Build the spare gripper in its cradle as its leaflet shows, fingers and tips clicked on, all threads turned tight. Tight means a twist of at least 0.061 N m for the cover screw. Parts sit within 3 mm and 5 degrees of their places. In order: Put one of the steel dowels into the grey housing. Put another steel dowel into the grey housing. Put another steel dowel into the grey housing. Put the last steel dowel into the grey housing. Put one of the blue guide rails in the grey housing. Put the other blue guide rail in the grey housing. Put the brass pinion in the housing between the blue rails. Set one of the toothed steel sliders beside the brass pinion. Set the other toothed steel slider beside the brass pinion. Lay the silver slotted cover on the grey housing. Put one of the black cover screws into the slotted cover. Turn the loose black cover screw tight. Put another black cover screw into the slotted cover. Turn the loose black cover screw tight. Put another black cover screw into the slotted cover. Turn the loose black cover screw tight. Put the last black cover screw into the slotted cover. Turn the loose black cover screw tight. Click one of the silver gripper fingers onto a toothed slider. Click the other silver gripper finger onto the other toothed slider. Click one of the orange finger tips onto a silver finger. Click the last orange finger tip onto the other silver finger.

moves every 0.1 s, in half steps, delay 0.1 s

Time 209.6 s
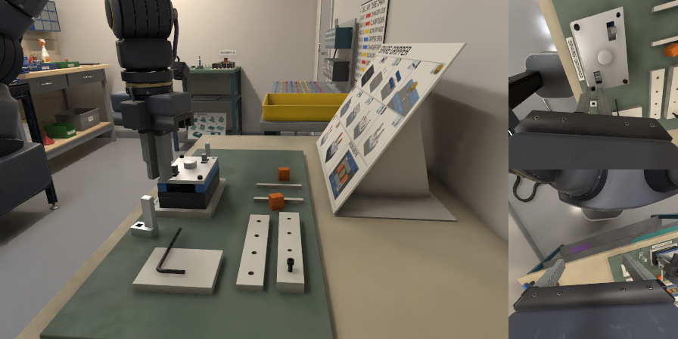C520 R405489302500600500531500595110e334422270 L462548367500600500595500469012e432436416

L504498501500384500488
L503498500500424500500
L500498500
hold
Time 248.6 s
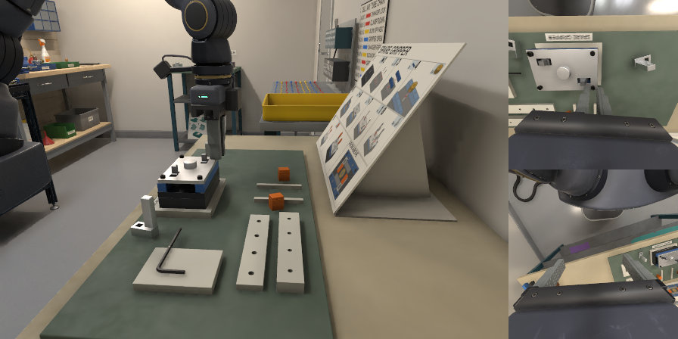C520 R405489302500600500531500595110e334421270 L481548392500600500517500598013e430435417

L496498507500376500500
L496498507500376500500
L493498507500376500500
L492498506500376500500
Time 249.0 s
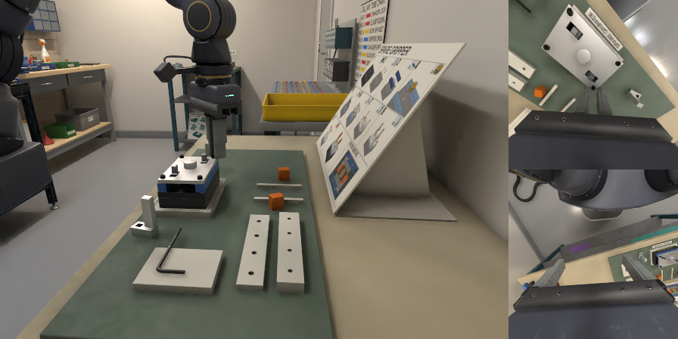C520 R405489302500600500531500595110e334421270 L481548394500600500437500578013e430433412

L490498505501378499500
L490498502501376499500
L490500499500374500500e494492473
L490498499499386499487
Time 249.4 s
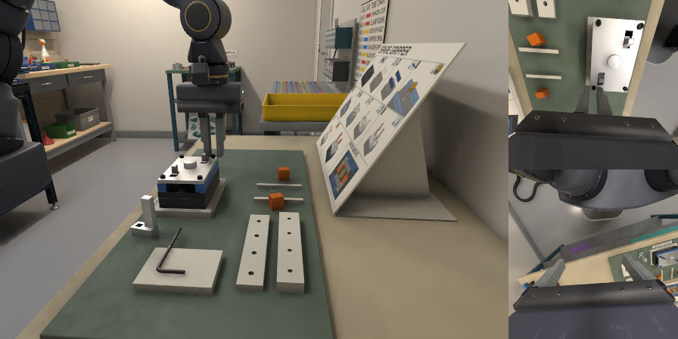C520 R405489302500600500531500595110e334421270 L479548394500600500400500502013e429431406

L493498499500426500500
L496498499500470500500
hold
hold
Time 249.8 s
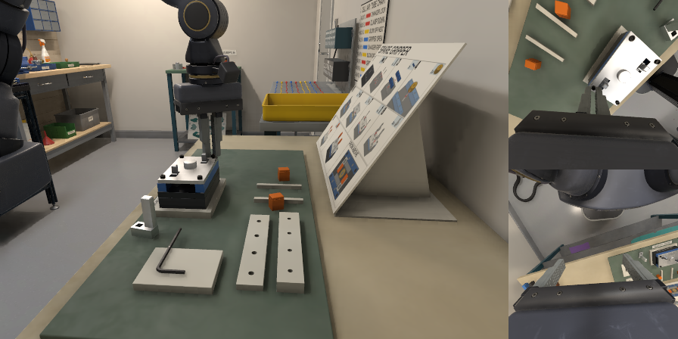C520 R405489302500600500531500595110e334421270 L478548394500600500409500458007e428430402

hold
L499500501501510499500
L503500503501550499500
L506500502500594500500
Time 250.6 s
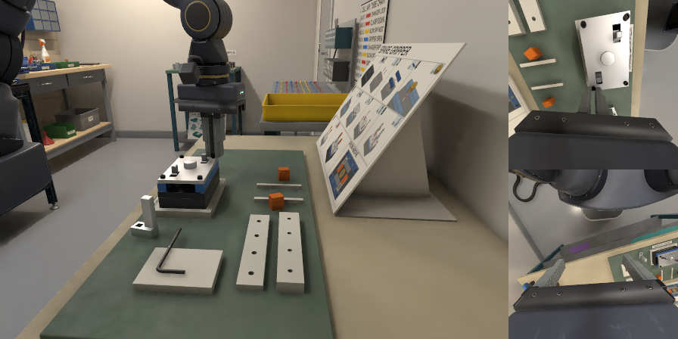C520 R405489302500600500531500595110e334421270 L480548394500600500410500543007e429431408

L504500496500622500500
L502500494500624500500
L501500493500624500500
L500500494500614500510e506512529
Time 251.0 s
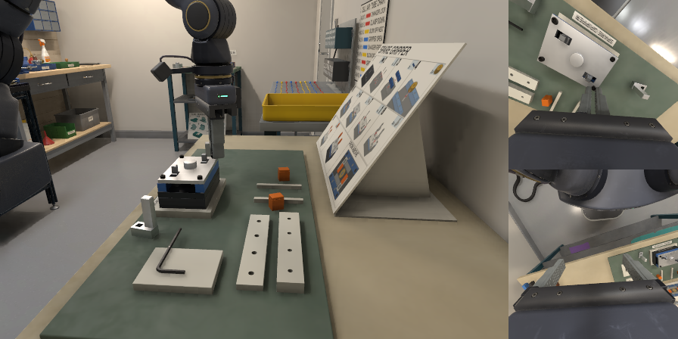C520 R405489302500600500531500595110e334421270 L481548393500600500475500597007e430433413

L498500496500576500506
L499500499500532500500
hold
hold
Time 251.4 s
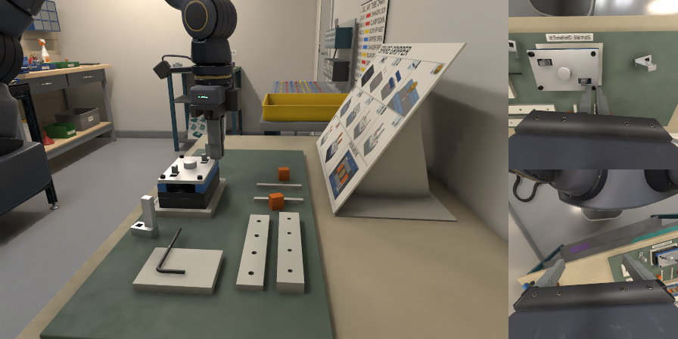C520 R405489302500600500531500595110e334421270 L481548392500600500520500598012e431435417

hold
L497498500499490499500
L497498503499450499500
L498498506500406500500
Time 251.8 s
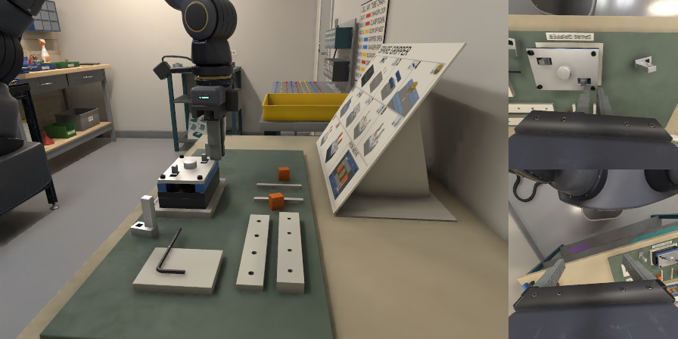C520 R405489302500600500531500595110e334421270 L481548392500600500514500599013e431435417

L496498507500382500500
L496498507500378500500
L493498507500376500500
L493498505500376500500
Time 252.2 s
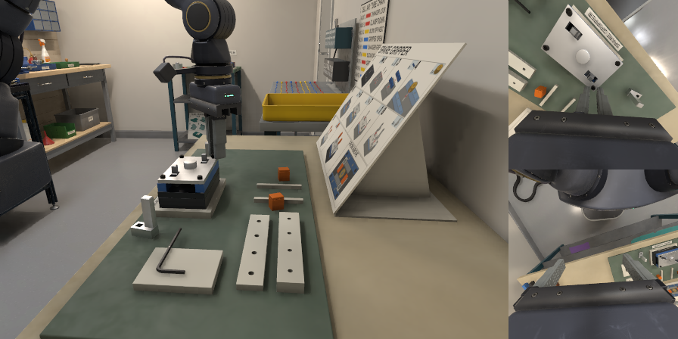C520 R405489302500600500531500595110e334421270 L481548394500600500438500578013e430433413

L490498505500376500500
L490498502500376500500e494492473
L489498501500374500500e494492471
L490500499500386500487e495494469
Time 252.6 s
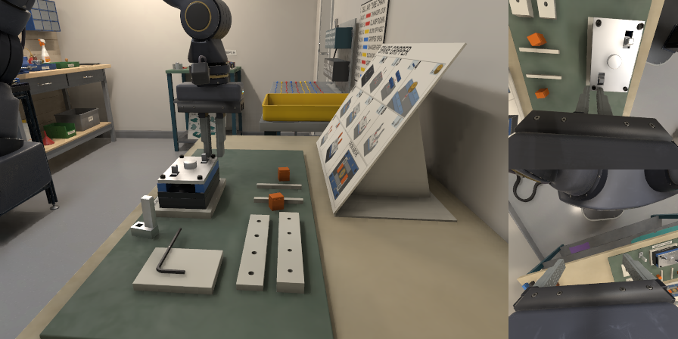C520 R405489302500600500531500595110e334421270 L479548394500600500400500491013e428430405

L493500499500426500500e497496479
L496498499500470500500
hold
L499498501501500499500
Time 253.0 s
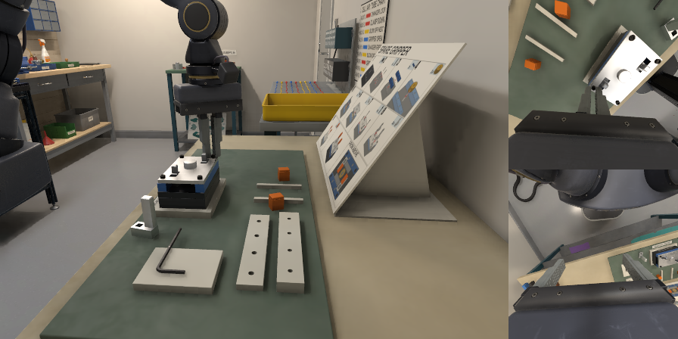C520 R405489302500600500531500595110e334421270 L478548394500600500409500459007e428430403

hold
L500498500500508500500
L501498501500548500500
L506498502500594500500
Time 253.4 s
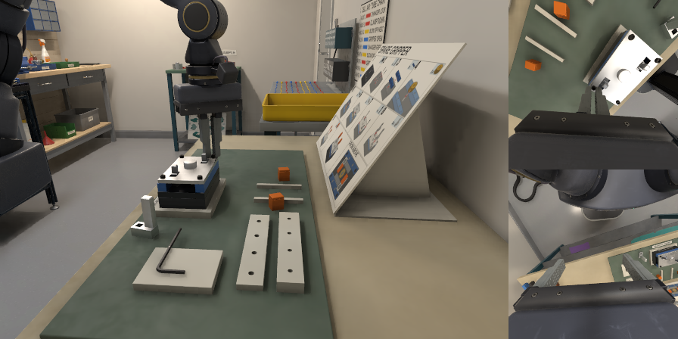C520 R405489302500600500531500595110e334421270 L479548394500600500405500470007e428430403

L507498501500620500500
L507498498500622500500
L505498497500622500500
L505498497500622500500
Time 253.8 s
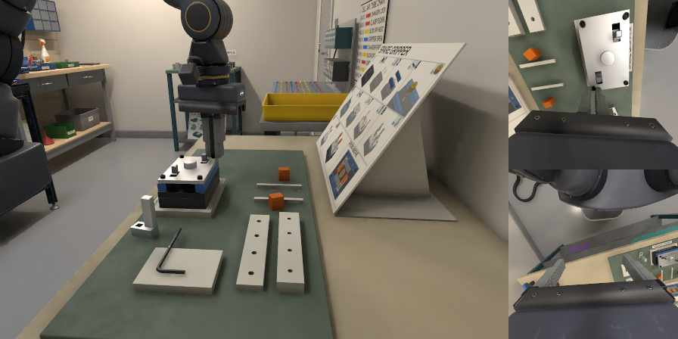C520 R405489302500600500531500595110e334421270 L480548394500600500410500543007e429431408

L504498496500624500500
L502498494500626500500
L501498493500624500500e505514534
L498498493500614500510
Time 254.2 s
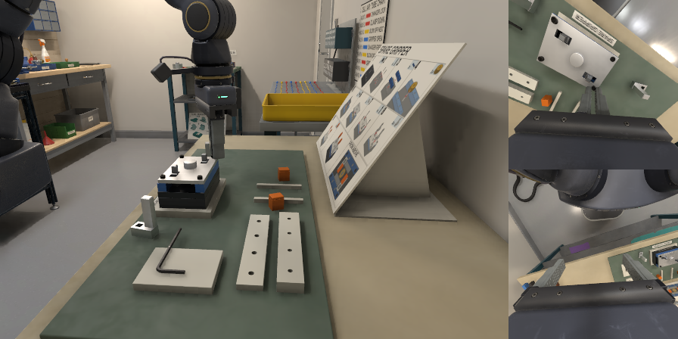C520 R405489302500600500531500595110e334421270 L481548393500600501475500597007e430433413

L498498496500574500506
L499498499500532500500
hold
hold
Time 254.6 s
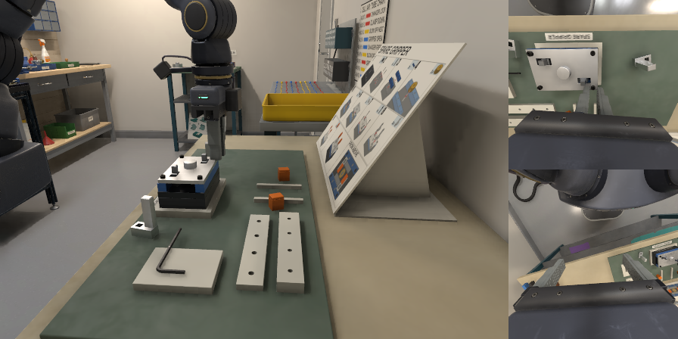C520 R405489302500600500531500595110e334422270 L481548392500600501520499598013e430435417

hold
L497498500500490500500
L497498503500450500500
L498498506500408500500
L496498507499382499500
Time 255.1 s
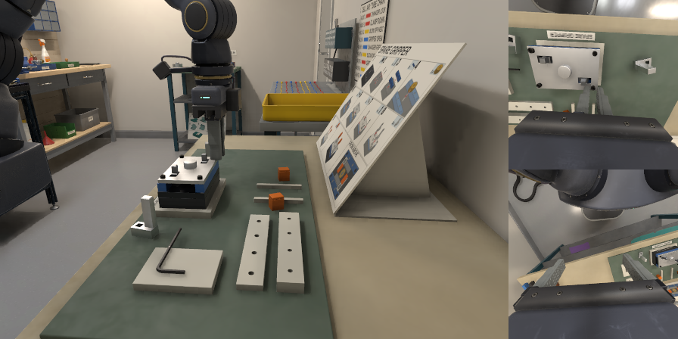C520 R405489302500600500531500595110e334422270 L481548392500600501506499600013e430435417

L495498509499376499500
L493500507500378500500
L493500505500378500500
L490500502500378500500
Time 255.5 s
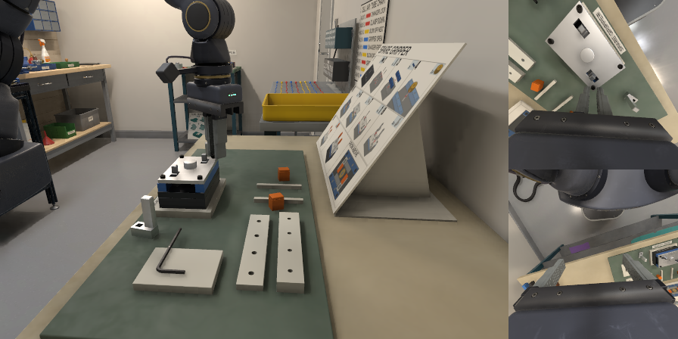C520 R405489302500600500531500595110e334422270 L481548394500600500429500570013e429433411

L489498503500374500500
L489498501500378500500
L490498499500384500487e496492475
L493498499500426500500
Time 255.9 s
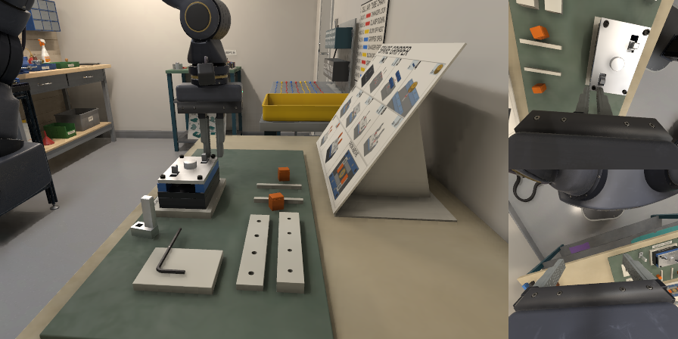C520 R405489302500600500531500595110e334422270 L479548394500600500400500491013e428431404

L497498500500470500500
hold
hold
hold
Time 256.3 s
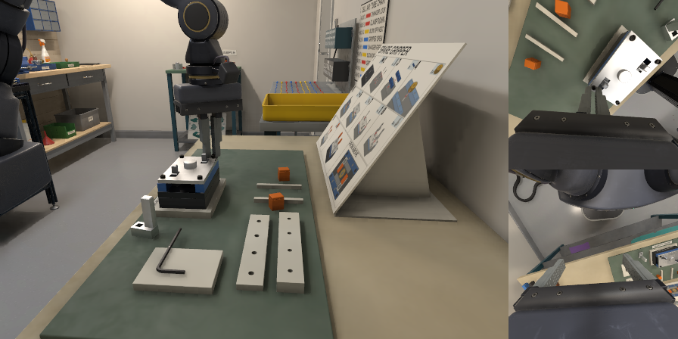C520 R405489302500600500531500595110e334421270 L478548394500600500409500458007e428430403

L500498500501510499500
L501498501501550499500
L504498501499594499500
L507500501499616499500
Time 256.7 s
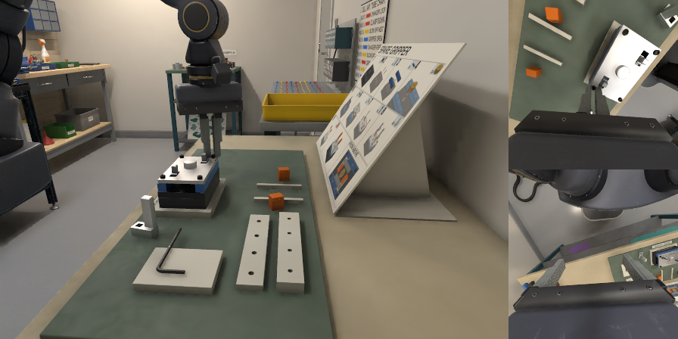C520 R405489302500600500531500595110e334421270 L479548394500600501402500480007e428430403

L507498498500620500500
L505498497500622500500
L505498494500624500500
L502498494500622500500
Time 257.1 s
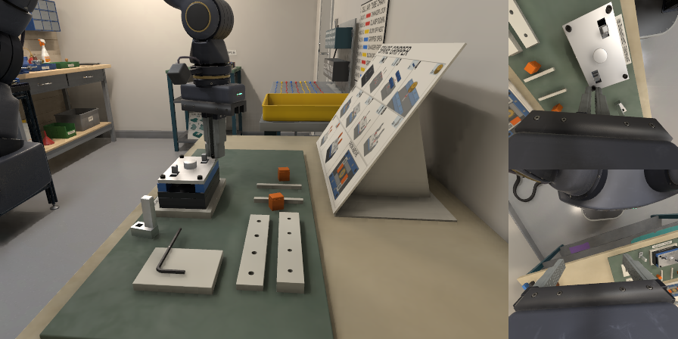C520 R405489302500600500531500595110e334421270 L481548394500600500429500570007e429432411

L501498493500622500500
L499498492500624500500
L498498493500614500510
L498498496500574500506e504510522
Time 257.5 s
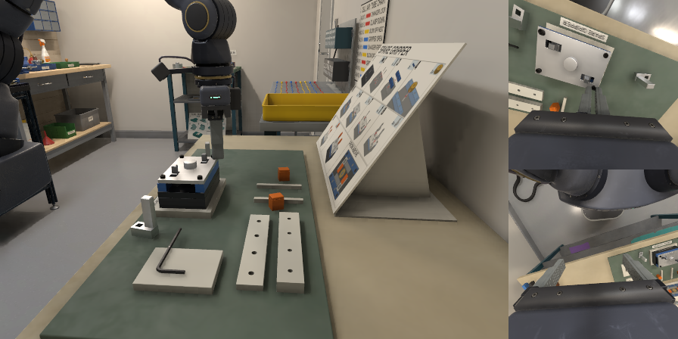C520 R405489302500600500531500595110e334421270 L481548392500600500497500600007e430434415

L497498500500528500500
hold
L497500500500500500500
L499500499
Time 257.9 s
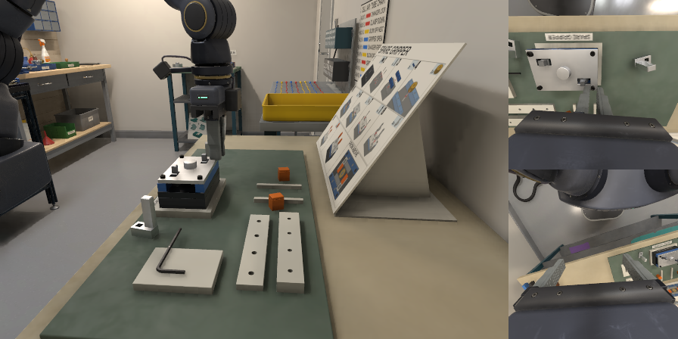C520 R405489302500600500531500595110e334421270 L481548392500600500519500598013e430435418

hold
hold
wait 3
L497498503500452500500
L498498506500402500500
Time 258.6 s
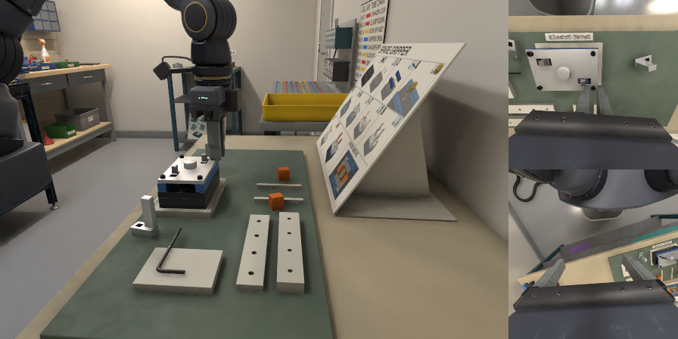C520 R405489302500600500531500595110e334421270 L481548392500600500517500599013e431435418

L496498507500378500500
L496498507500376500500
L493498507500378500500
L492498506500378500500
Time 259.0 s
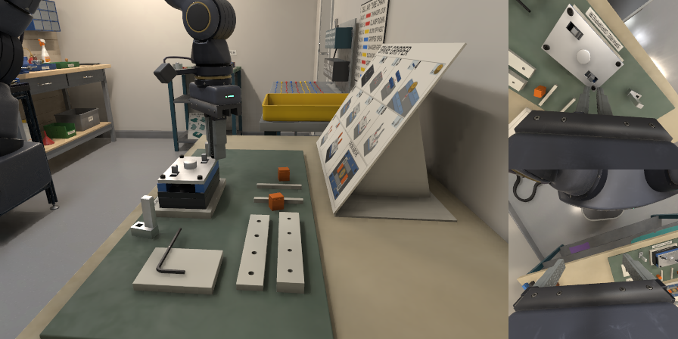C520 R405489302500600500531500595110e334421270 L481548393500600500437500577013e430433413

L490498505500378500500
L490498502500376500500
L490498499501378499500
L491498498501386499487e494492473
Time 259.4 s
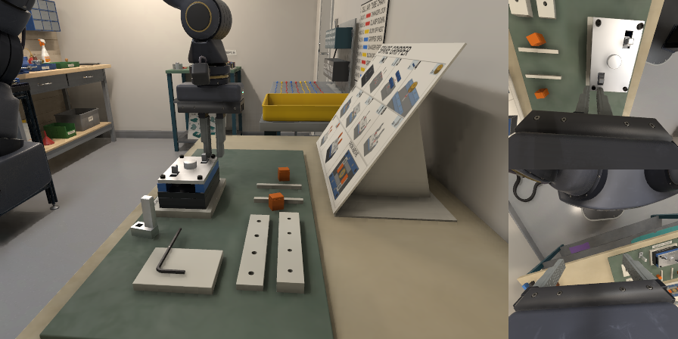C520 R405489302500600500531500595110e334421270 L479548394499600500400499502013e429431406

L493498499500424500500e496496486
hold
L499500501500496500500
hold
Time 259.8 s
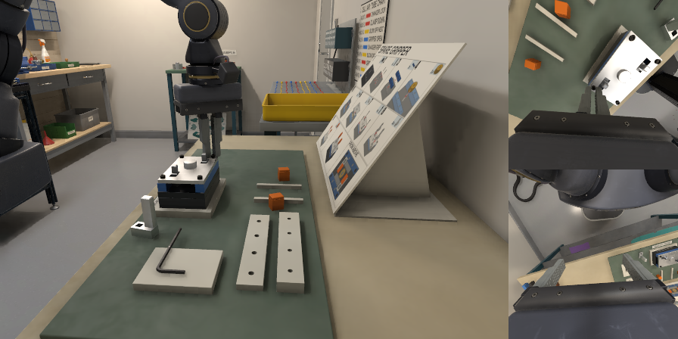C520 R405489302500600500531500595110e334421270 L478548394500600500409500459007e428430403

hold
L500500500501508499500
L501500501500548500500
L506500502499594499500
L507500501499620499500
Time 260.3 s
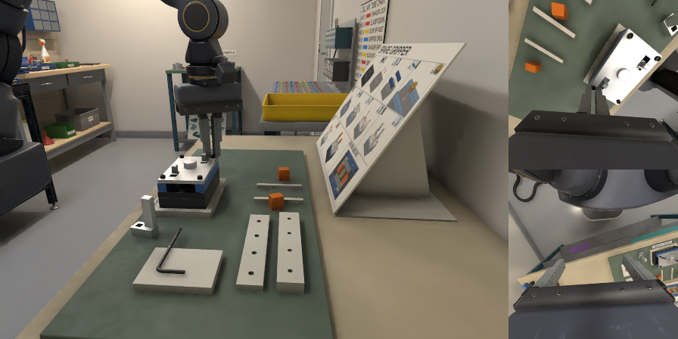C520 R405489302500600500531500595110e334421270 L479548394500600501405500470007e428430403

L507500498500626500500
L505500497500622500500
L505500497500622500500
L504500496500624500500
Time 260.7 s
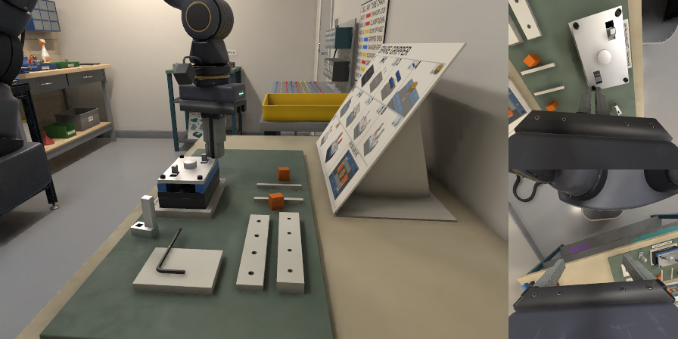C520 R405489302500600500531500595110e334421270 L480548394500600500415500552007e429432410

L502500494500622500500
L501500493500622500500
L498500493500618500510
L498500496500576500506e504510522
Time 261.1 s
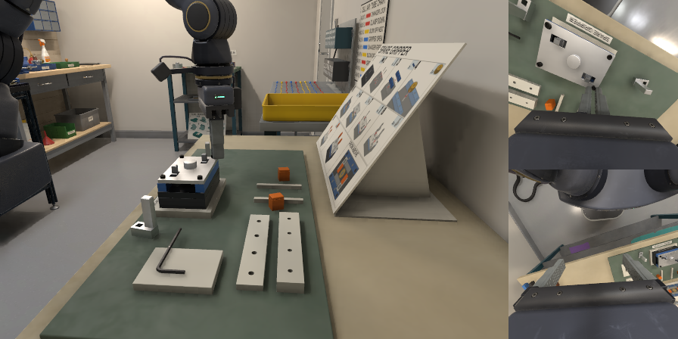C520 R405489302500600500531500595110e334421270 L481548392500600500485500599007e430434415

hold
L499500501500504500500
L497498500499492499500
L497498503499452499500
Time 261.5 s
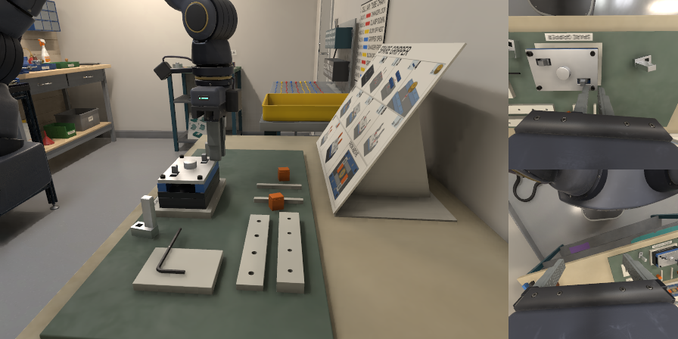C520 R405489302500600500531500595110e334421270 L481548392500600500519500598013e431436418

L498498506500406500500
L498498506500382500500
L495498506500378500500
L493498507500376500500
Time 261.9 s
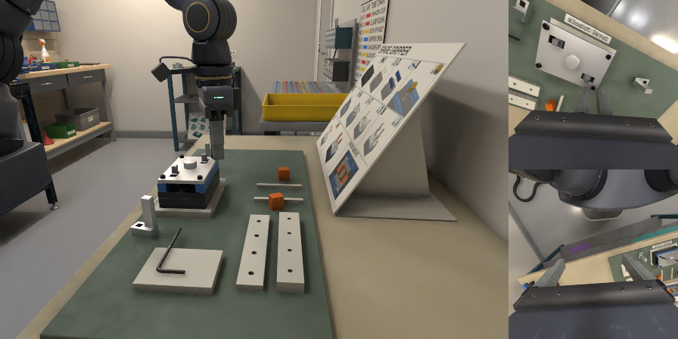C520 R405489302500600500531500595110e334421270 L481548393500600500466500594013e430434414

L492498506500378500500
L492498503500376500500
L490498502500376500500
L489498501500376500500
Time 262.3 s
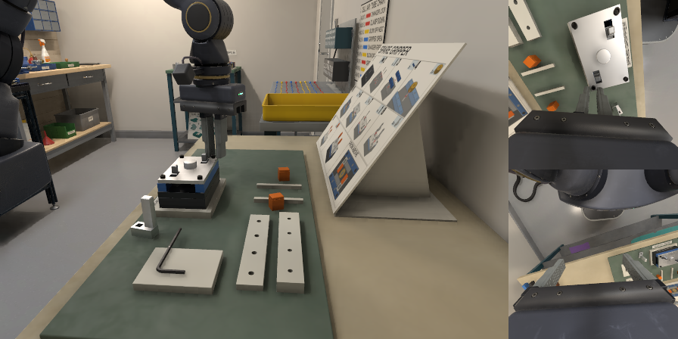C520 R405489302500600500531500595110e334421270 L480548394500600500406500534013e429432408

L490498499501384499487e494492473
L493498499501426499500e498496485
L497500500500470500500
hold
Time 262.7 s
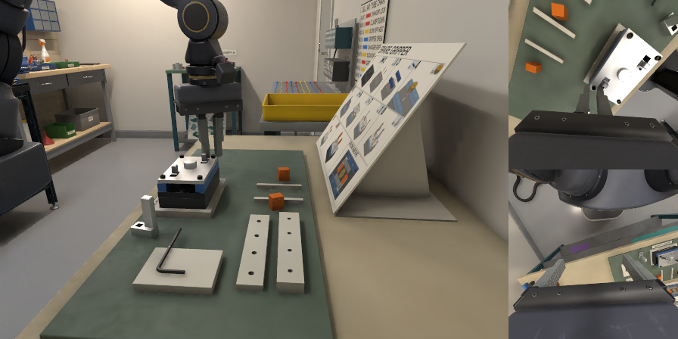C520 R405489302500600500531500595110e334421270 L479548394500600500408500461013e428430403

hold
hold
L500498500501508499500
L501498501500548500500
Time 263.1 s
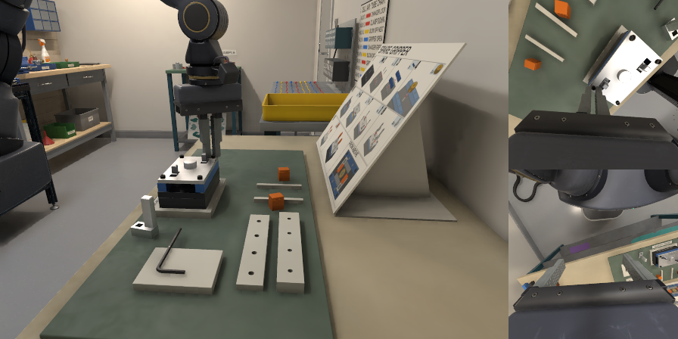C520 R405489302500600500531500595110e334421270 L478548394500600500409500459007e428430403

L506498502500594500500
L507498501499618499500
L507498498499622499500
L505498497500622500500
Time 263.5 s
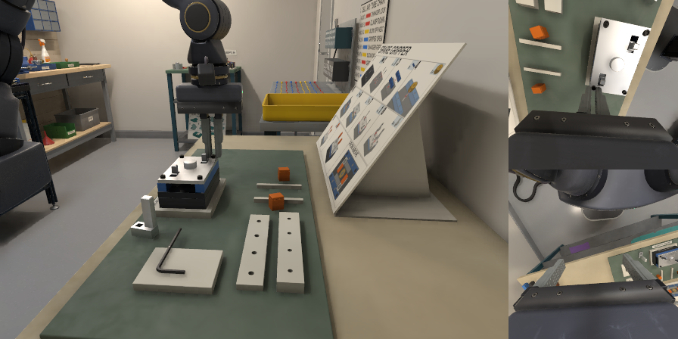C520 R405489302500600500531500595110e334421270 L480548394500600500401500512007e429431407

L505498494500624500500
L502498494500624500500
L502498494500626500500
L501498493500624500500
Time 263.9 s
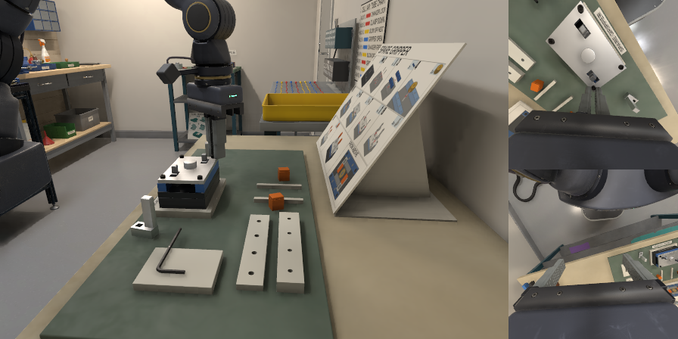C520 R405489302500600500531500595110e334421270 L481548393500600500445500583007e430433413

L498498493500616500510
L498498496500574500506
L497498500500530500500
hold
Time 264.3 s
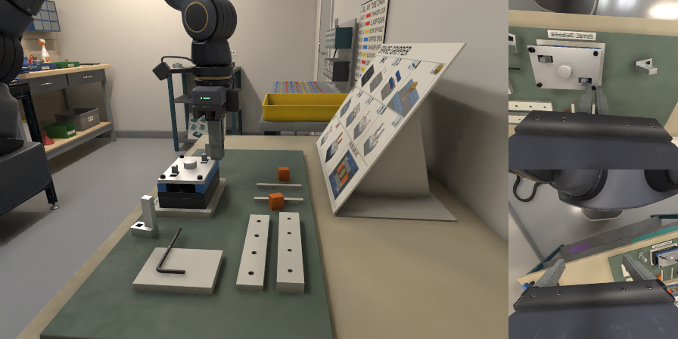C520 R405489302500600500531500595110e334421270 L481548392500600500516500599007e431435417

hold
hold
L499498499500490500500
L499498501500450500500e498500496
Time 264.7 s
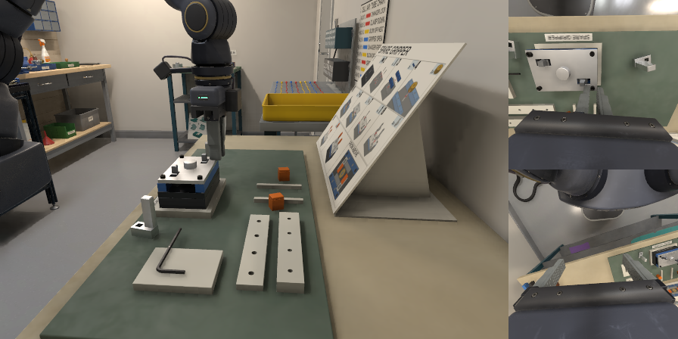C520 R405489302500600500531500595110e334421270 L481548392500600500519500598013e431435417

L498498506500406500500
L496498507500380500500
L495498506500378500500
L493500507500376500500
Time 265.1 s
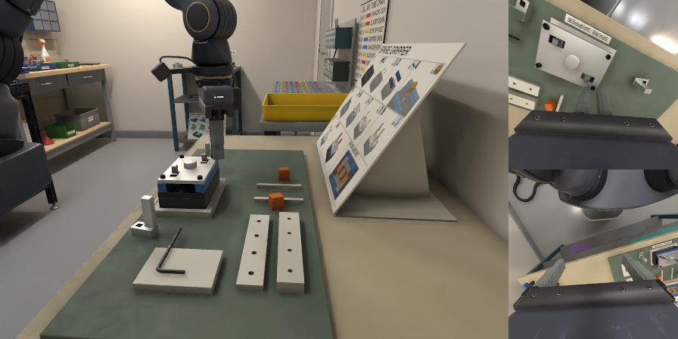C520 R405489302500600500531500595110e334422270 L481548393500600500466500594013e430434415

L492500506500378500500
L492498503501378499500
L490498502501378499500
L489498501500376500500
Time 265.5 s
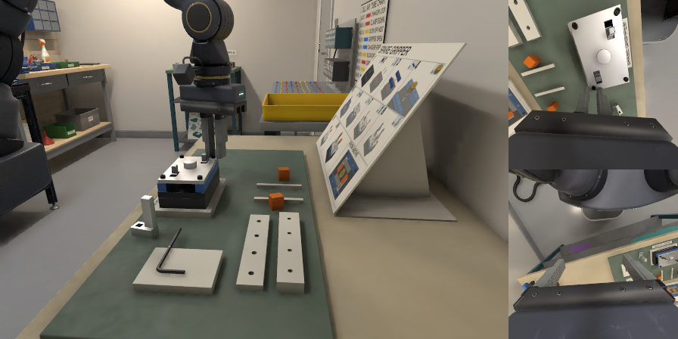C520 R405489302500600500531500595110e334422270 L480548394500600500403500523013e429431406

L490498499500386500487e496492475
L493498499500426500500
L497498500500472500500
hold
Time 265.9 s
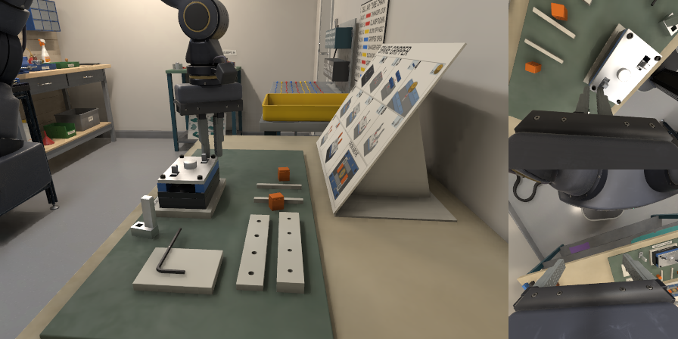C520 R405489302500600500531500595110e334421270 L479548394500600500408500461012e428430403

hold
hold
L499500501501508499500
L501500501501548499500
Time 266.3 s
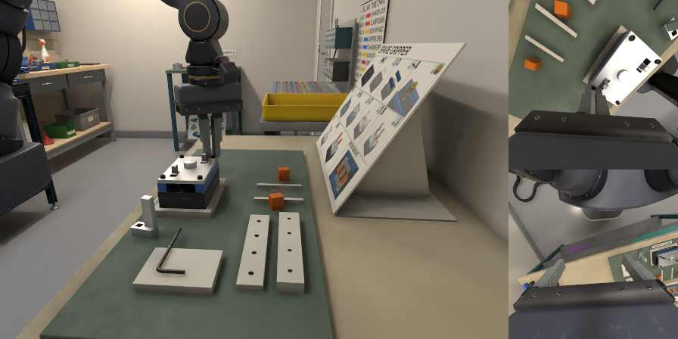C520 R405489302500600500531500595110e334421270 L478548394499600500409499459007e428430403

L506500502500592500500
L507500501500616500500
L506500500499622499500
L507500498499626499500
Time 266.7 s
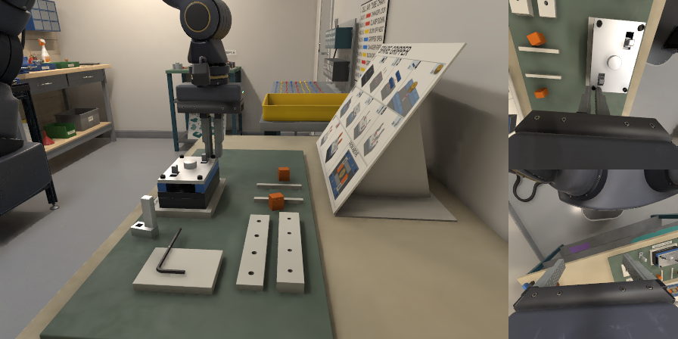C520 R405489302500600500531500595110e334421270 L480548394500600500403500522007e429431407

L505500497500622500500
L504500496500624500500
L502500494500626500500
L501500493500626500500
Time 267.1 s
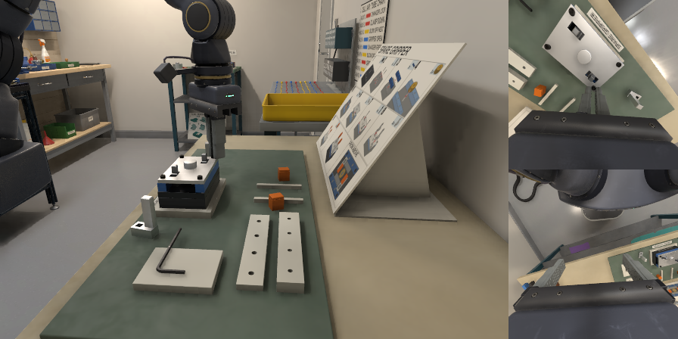C520 R405489302500600500531500595110e334421270 L481548393500600500454500589007e430433413

L500500494500616500510
L498500496500574500506e504510520
L499498499501530499500
hold
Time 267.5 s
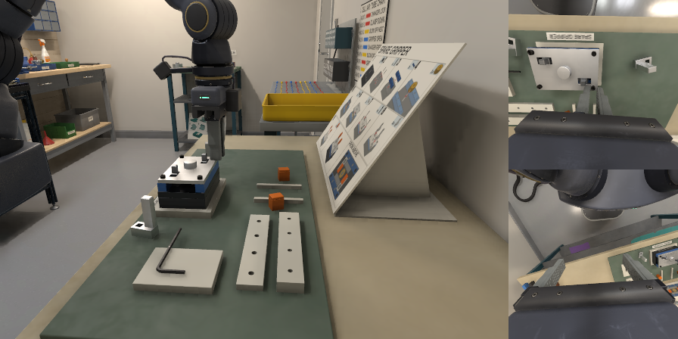C520 R405489302500600500531500595110e334421270 L481548392500600500519500598017e431435417

hold
hold
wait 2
L497500503500450500500
L496500507500402500500
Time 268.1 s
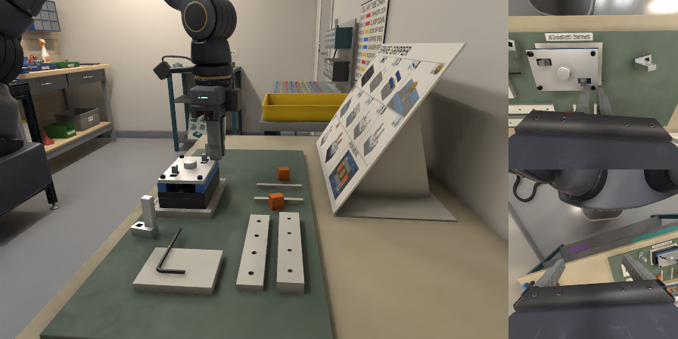C520 R405489302500600500531500595110e334422270 L481548392500600500519500598013e431435418

L496498507500378500500
L496498507499376499500
L495498506500376500500
L492498506500376500500
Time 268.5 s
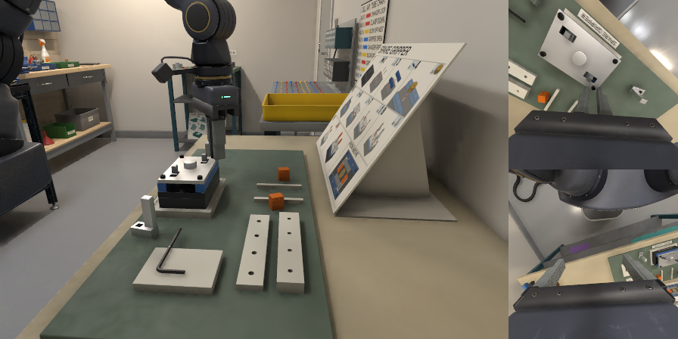C520 R405489302500600500531500595110e334422270 L481548393500600500446500584013e430433413

L492498503500376500500
L489498503500374500500e494490476
L489498501500378500500
L490498499501384499487
